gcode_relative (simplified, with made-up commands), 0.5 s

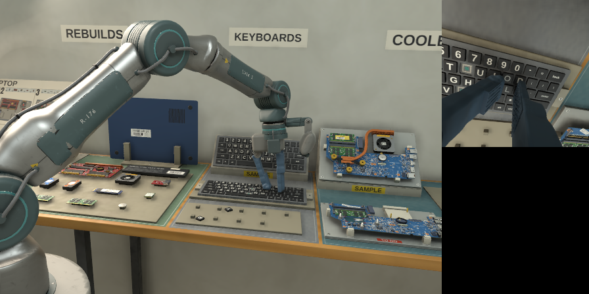R 683 -179 30, -6 -17 -98, 43 -90 13, 18. Base. Camera -217 -658 427, 77 58 -27, 60 -80 2

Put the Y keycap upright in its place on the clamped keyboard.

G91 G1 X0.3 Y0.1 Z16.9
